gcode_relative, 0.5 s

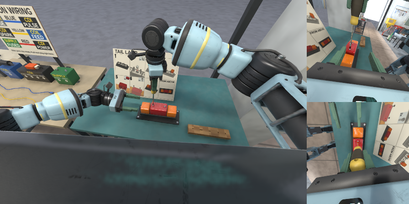R 450 26 253, 0 3 -100, 99 16 0, 32. L 420 113 147, 0 -99 -16, -100 0 -1, 70. Base. Head 4 52. Camera 83 5 596, 62 4 -79, 6 -100 0

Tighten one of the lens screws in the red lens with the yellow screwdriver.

T1 G91 G1 X-2.3 Y1.1 Z-0.1 A-0.1 B0.4 C-60.7 S23.2
